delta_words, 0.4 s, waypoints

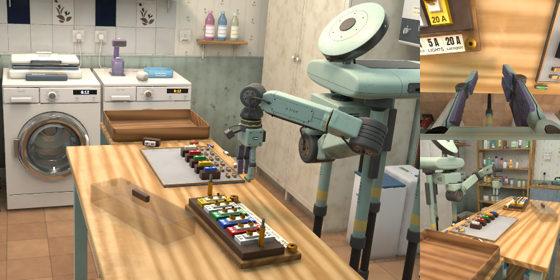R 155 609 1724, 0 100 -1, -32 1 95, 47. Base. Camera 708, 2 28 96, 100 -6 0

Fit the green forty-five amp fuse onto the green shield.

R right 24 down 29 away 166 tipaway 1 cw 3 B500500500
